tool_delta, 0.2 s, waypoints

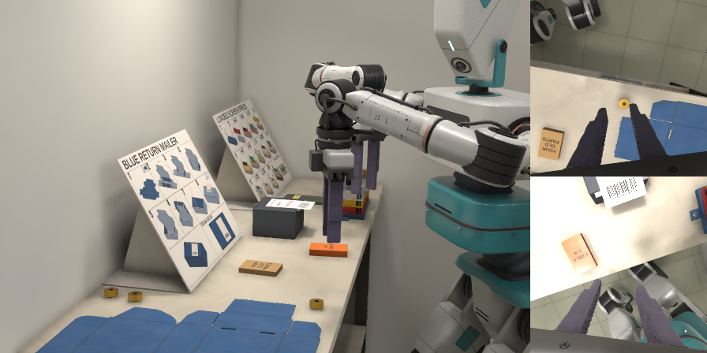R 241 413 1719, 0 100 0, 65 0 76, 54. L 132 414 1345, 0 100 0, 10 0 -99, 35. Base. Camera 561, 0 22 97, 100 -1 0

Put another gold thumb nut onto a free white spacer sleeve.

R499501499500499500500 L501500499500500501500 B529500500
